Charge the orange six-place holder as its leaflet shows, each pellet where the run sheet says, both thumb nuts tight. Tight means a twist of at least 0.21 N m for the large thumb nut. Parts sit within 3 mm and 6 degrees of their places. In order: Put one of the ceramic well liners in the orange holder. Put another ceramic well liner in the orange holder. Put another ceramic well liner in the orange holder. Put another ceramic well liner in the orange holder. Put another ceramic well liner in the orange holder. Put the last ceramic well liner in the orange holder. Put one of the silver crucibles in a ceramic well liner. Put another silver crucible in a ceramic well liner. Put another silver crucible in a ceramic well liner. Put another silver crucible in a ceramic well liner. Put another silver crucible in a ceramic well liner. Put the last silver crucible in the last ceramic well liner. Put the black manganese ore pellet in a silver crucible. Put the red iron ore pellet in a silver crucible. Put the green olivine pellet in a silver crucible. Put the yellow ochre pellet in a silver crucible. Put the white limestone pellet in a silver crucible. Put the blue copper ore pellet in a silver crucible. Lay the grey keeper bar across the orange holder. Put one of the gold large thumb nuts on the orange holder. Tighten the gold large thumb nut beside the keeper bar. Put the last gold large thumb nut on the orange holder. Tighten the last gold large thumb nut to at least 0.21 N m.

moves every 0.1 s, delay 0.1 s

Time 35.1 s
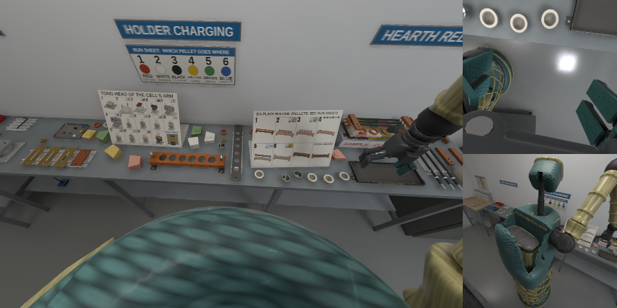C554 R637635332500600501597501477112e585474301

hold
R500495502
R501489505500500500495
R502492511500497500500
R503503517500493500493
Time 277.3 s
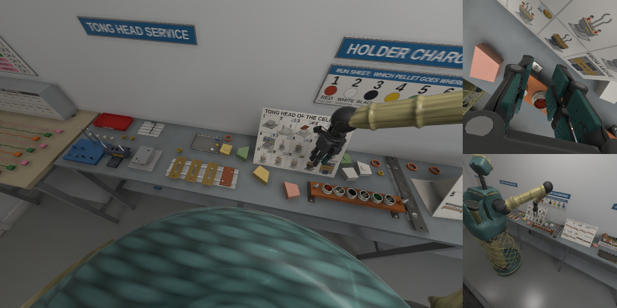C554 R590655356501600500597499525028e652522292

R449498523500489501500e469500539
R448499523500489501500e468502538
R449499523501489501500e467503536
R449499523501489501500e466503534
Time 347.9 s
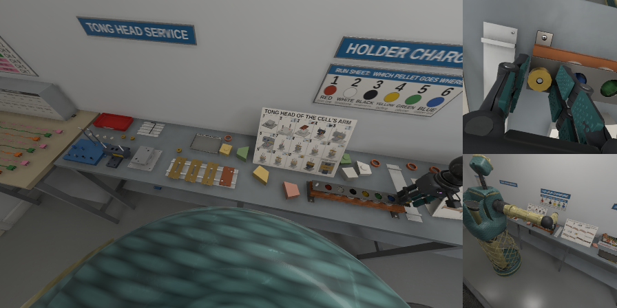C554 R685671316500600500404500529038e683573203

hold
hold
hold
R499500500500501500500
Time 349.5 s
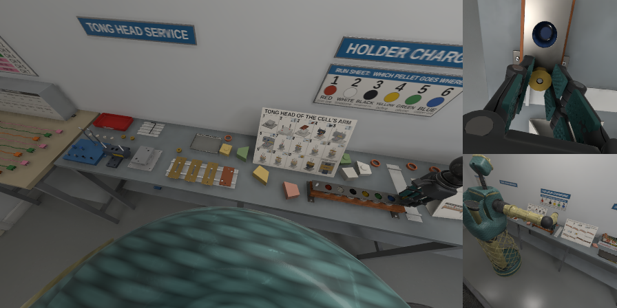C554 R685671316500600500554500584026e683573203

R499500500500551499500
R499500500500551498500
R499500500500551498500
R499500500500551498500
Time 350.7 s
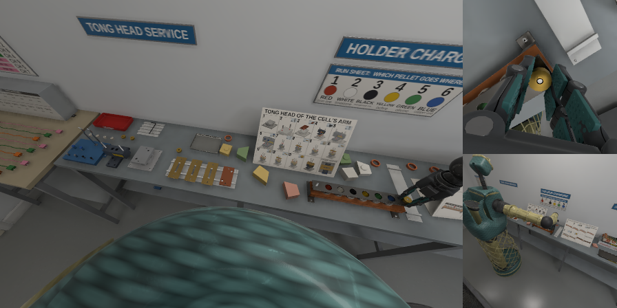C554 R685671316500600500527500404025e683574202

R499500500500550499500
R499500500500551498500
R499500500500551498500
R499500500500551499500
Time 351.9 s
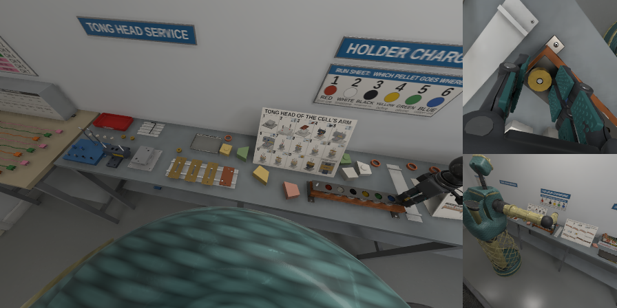C554 R685671316500600500404500471038e684573203

R499500500500481500500
R499499500500467501500
R499499500500456501500
R499499500500451501500
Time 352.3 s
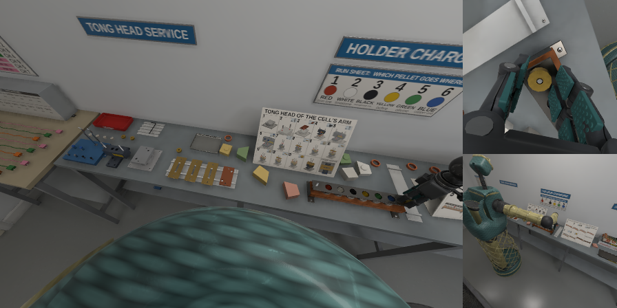C554 R685671316500600500427500432038e683573203

R499499500500450501500
R499499501500450501500
R499499501500449501500
R499499500500449501500
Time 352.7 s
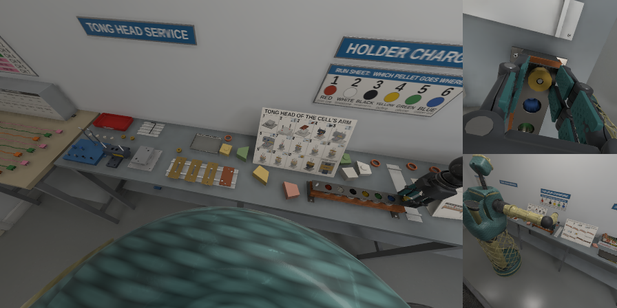C554 R685671316500600500493500400038e683573203

R499499500500449501500
R499499500500450501500
R499499500499449501500
R499500500499449501500
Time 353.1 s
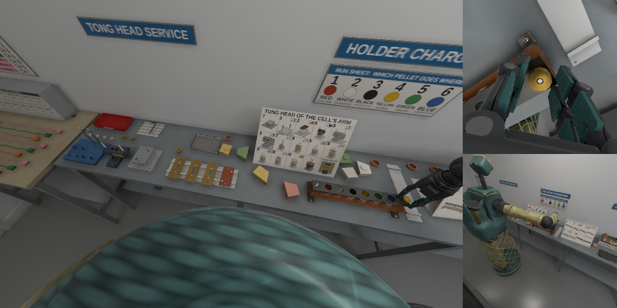C554 R685671316500600500557500418038e683573202

R499500500500449501500
R498500500500449501500
R498499500500449501500
R499499500500449501500
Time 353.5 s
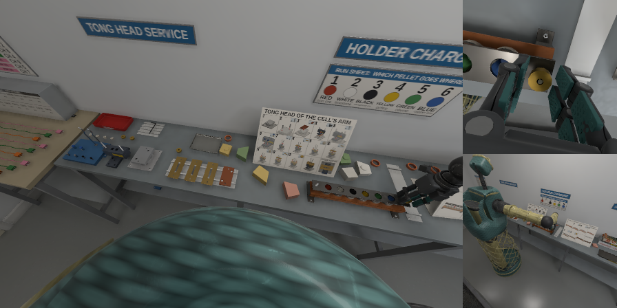C554 R685671316500600500598500480038e683573203

R499500500500449501500
R499500499500450501500
R499499499499449501500e500502498
R499499500499450501500
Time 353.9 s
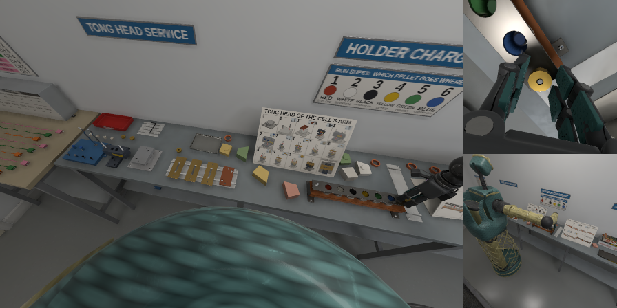C554 R685671316500600500579500561038e683573203

R499499501500449501500
R499500501500449501500
R499500500500449501500
R500499500500450501500
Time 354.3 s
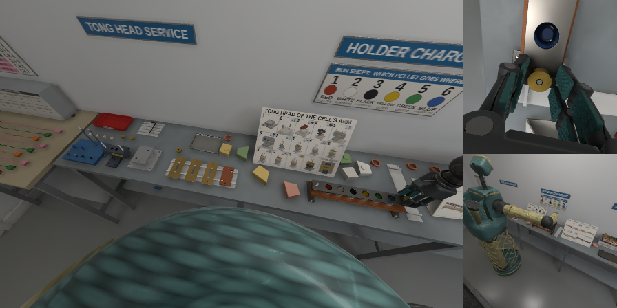C554 R685671316500600500514500599038e683572203

R499499499500450501500
R499499500500449501500
R499499500500449501500
R499500500500450501500
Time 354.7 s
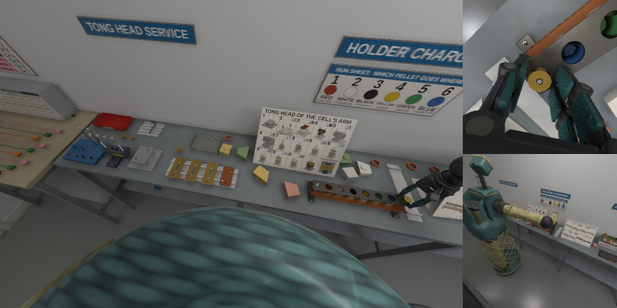C554 R685670316500600500442500582038e683573202

R499500500500452501500
R499499500499459501500
R499499500499469501500
R499500500500484500500
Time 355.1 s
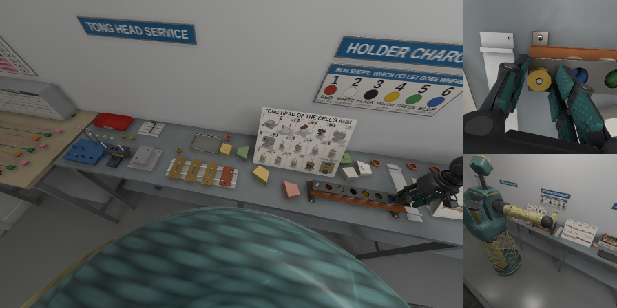C554 R685670316500600500406500534038e683572203

R499500500500495500500
hold
hold
R499500500500501500484
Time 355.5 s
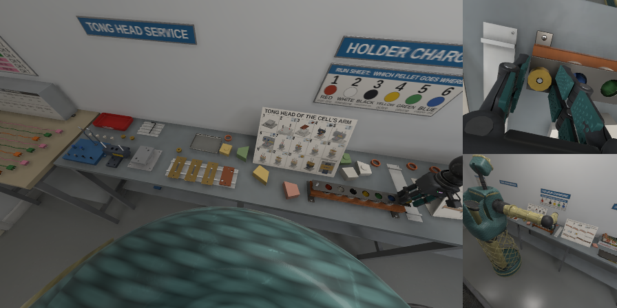C554 R685671316500600500404500529038e683571203

hold
hold
hold
R499499500500504500500
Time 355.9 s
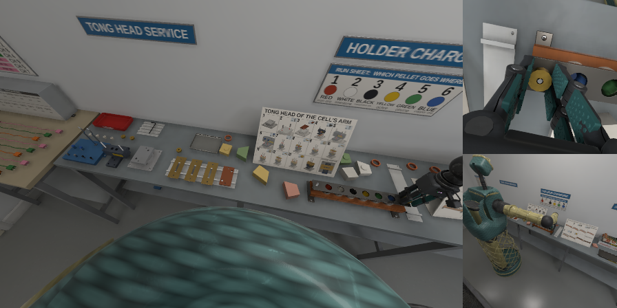C554 R685671316500600500405500530026e683572203

R499499500500516499500
R499499500500529499500
R499499500500541499500
R499499500500547498500
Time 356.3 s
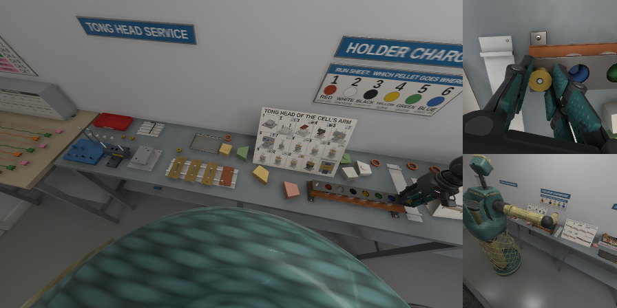C554 R685671316499600500424499565026e683572203

R499499500500549498500
R499499500500551498500
R499499500500551498500
R499499500500551498500
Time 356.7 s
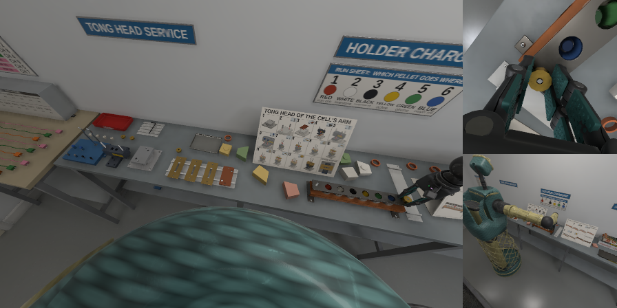C554 R685671316500600500489500599026e683573203

R499499500500551499500
R499499500500551499500
R499499500500550498500
R499499500500551498500
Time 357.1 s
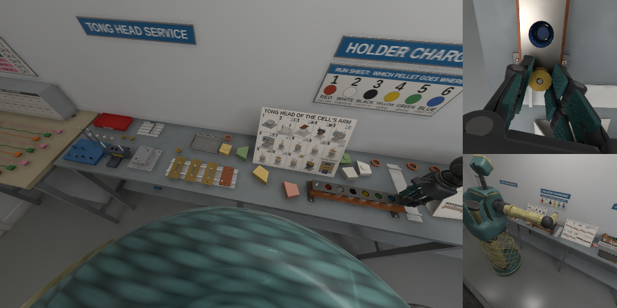C554 R685671316499600500561500580026e683572203

R499499500500551498500
R499499500500551498500
R499499500500550498500
R499499500501551498500
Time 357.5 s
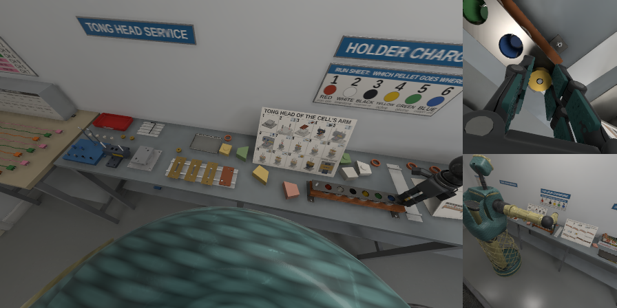C554 R684671316500600500599501516026e683572203

R499500500501551498500
R499500500500550499500
R499500500500551499500
R499500500500551498500
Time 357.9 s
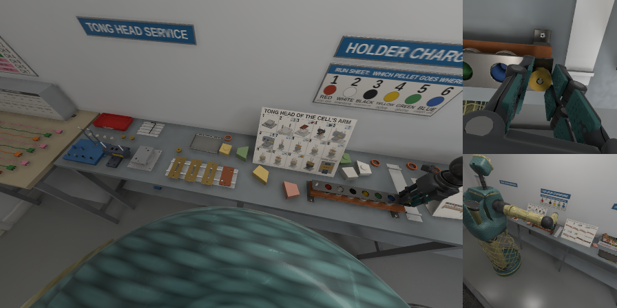C554 R685671316499600500582501443026e683573203

R499500500500551498500
R499500500500551499500
R499500500500551499500
R499500500500551499500
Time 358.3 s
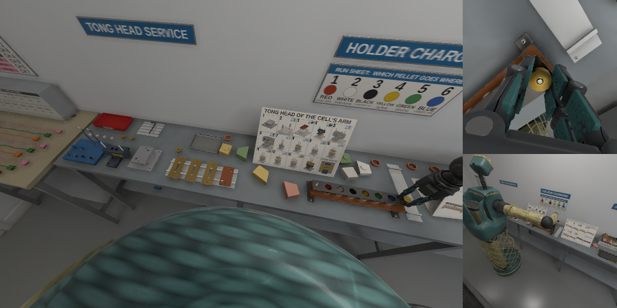C554 R685671316500600500520500402026e683573202

R499500500500551499500
R499500500500551498500
R499500500500550498500
R499500500500550499500
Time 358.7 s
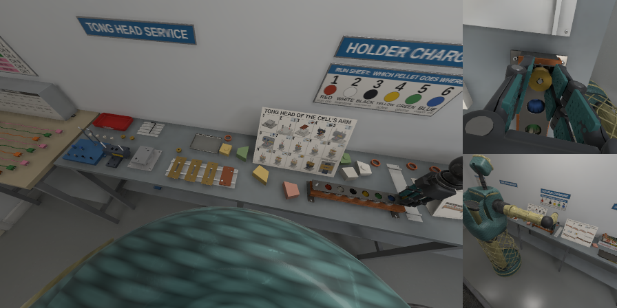C554 R685671316500600500455500411026e683572203

R499500500500550499500
R499500500500544499500
R499500500500535499512
R499499500500520499500
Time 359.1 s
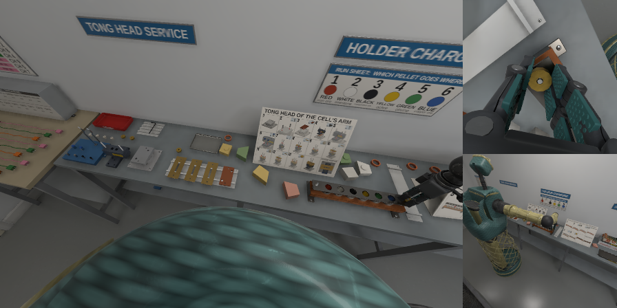C554 R685671316499600500406499465028e683571203

R499499500500507499500
hold
R499500500500499499500
R499500500500488500500
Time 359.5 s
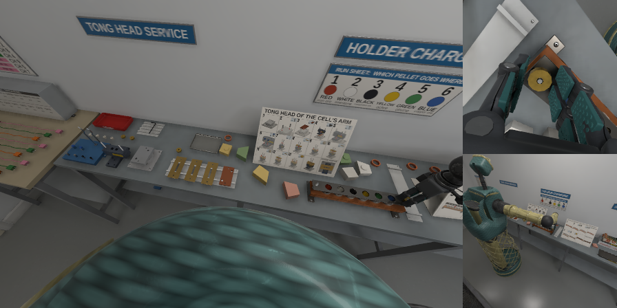C554 R685671316500600500404500471038e683571204

R499499500500474501500
R499499500500462501500e501506497
R499500500500454501500
R499500500500450501500
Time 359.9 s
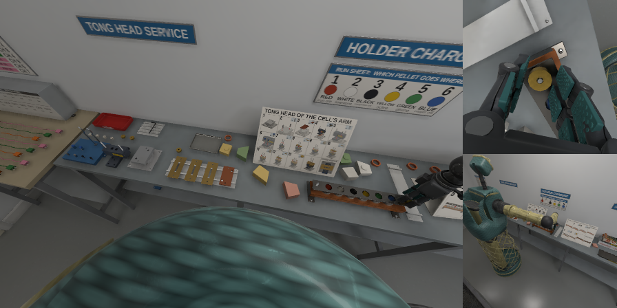C554 R685671316500600500432500426038e683572203

R499499501500450501500
R499499500500449501500
R499499500500450501500
R499500499500449501500
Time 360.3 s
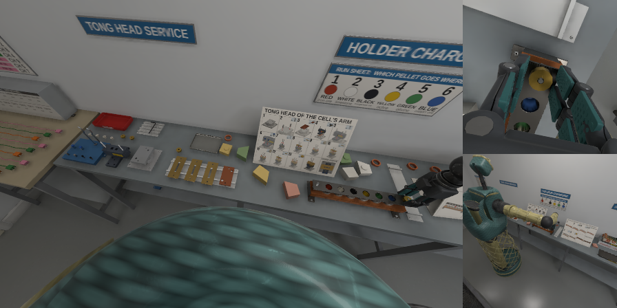C554 R685670316500600500501500400038e683573202

R500500500500449501500
R500500500499449501500
R499499500499449501500
R499499500500449501500
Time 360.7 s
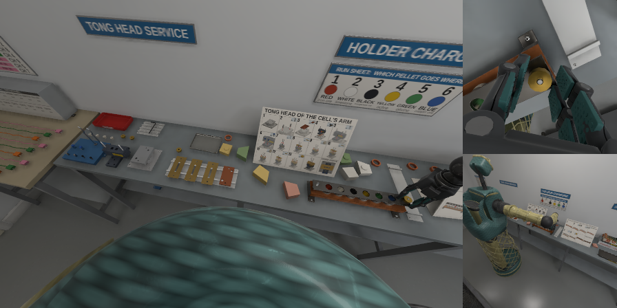C554 R685671316500600500570500429038e683572203

R499499500500449501500
R499499500500450501500
R499499500500449501500
R499499500500449501500
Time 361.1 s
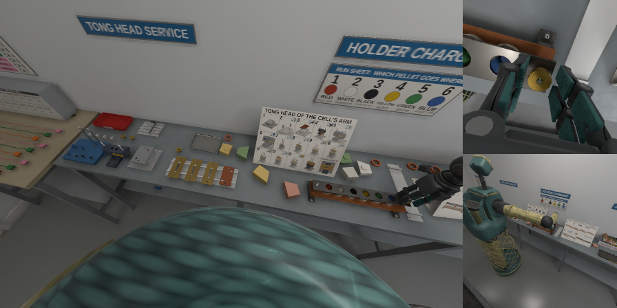C554 R685671316500600500600500497038e683572202

R499499500500449501500
R499499500500450501500
R499500500499450501500
R498500500499450501500
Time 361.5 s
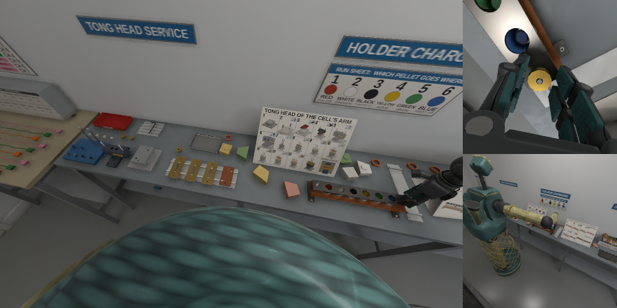C554 R685671316500600500574500567038e683571203

R498499500500449501500
R499499500500449501500
R499499500500449501500
R499499500500450501500
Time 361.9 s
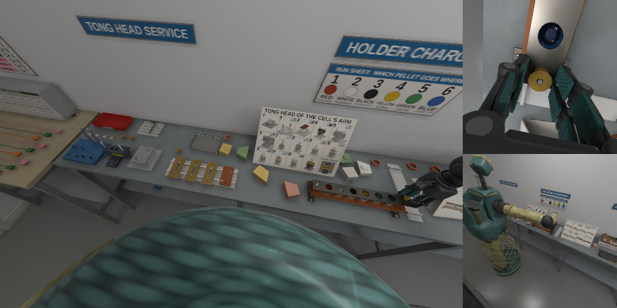C554 R685670316500600500507500600038e683570204

R499500500500450501500
R499499500500450501500
R499499500500449501500
R499500500500449501500
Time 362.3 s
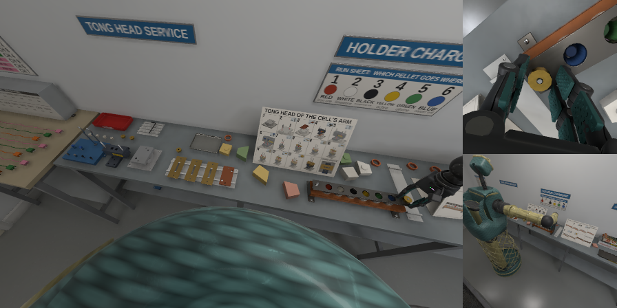C554 R685670316500600500444500583038e683571203

R499500500500455501500
R499499500499463501500
R499499500499475501500
R499499501500489500500
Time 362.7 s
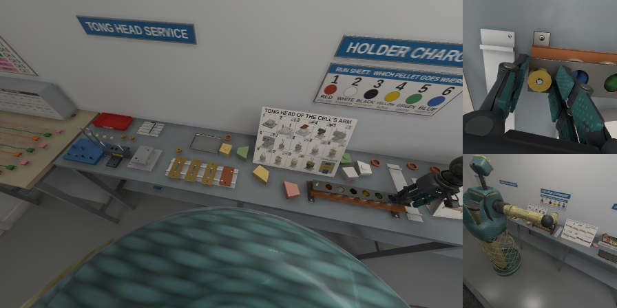C554 R685670316500600500405500532038e683569204

R499500500
hold
hold
hold
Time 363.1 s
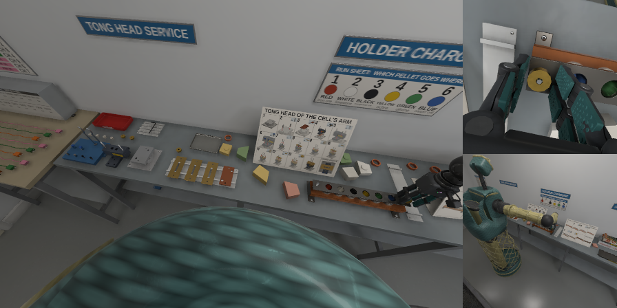C554 R685671316500600500404500529038e684569204

hold
R500499499
hold
R500499500
hold
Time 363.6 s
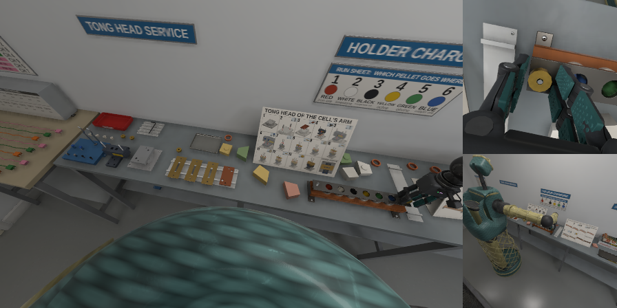C554 R685670316500600500404500529038e684570203

hold
R499500500500500500480
hold
R499499500
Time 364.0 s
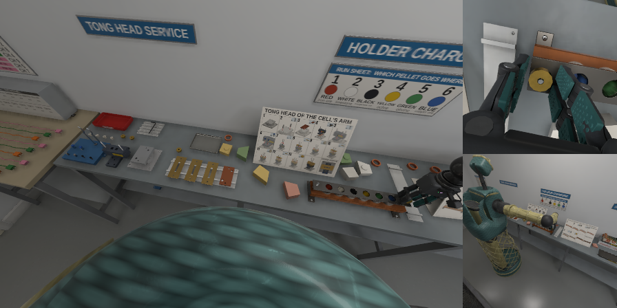C554 R686671316500600500404500529030e684570204

hold
R500499500500503500500
R500499500500515500500e501506497
R500499500500528499500
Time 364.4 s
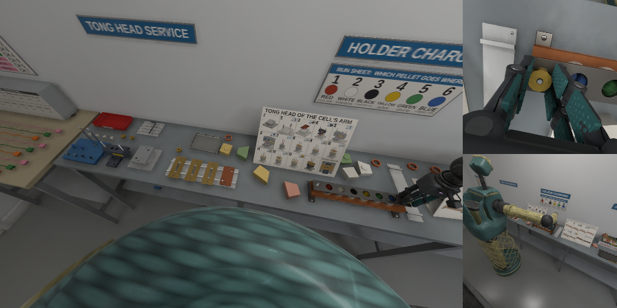C554 R686671316500600500406500534026e684571203

R500499500500540499500
R500499500500548498500
R500499500500551498500
R500499500500552498500
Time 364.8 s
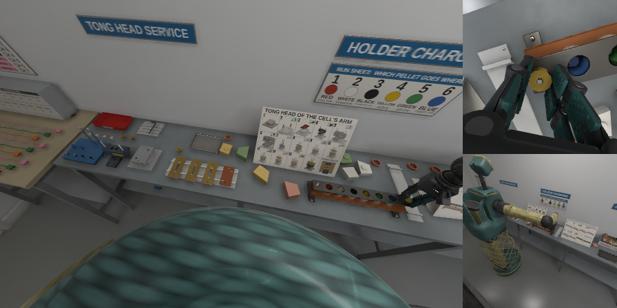C554 R686670316499600500443499582026e684572202

R500499500500551498500
R500499500499551498500
R500499500499552498500
R500499500500552498500e500502500
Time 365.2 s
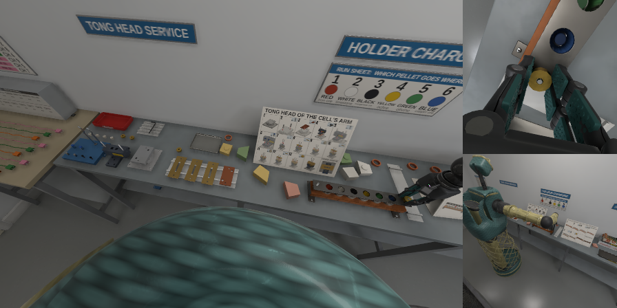C554 R686670316499600500516500599026e684571203

R500499500500552498500
R500499500500551498500
R500499500500551498500
R499499500500552498500
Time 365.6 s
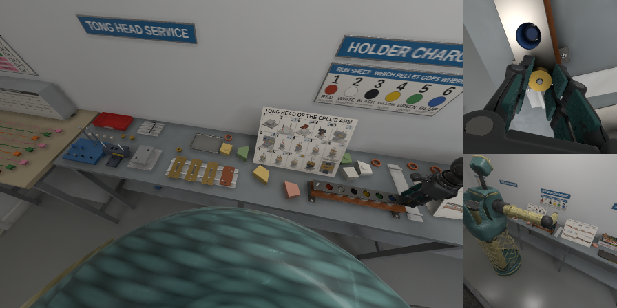C554 R686670316499600500580501560026e684571203

R500499500500552498500
R500499500500551498500
R500499500500551498500e501503499
R500499500500551497500
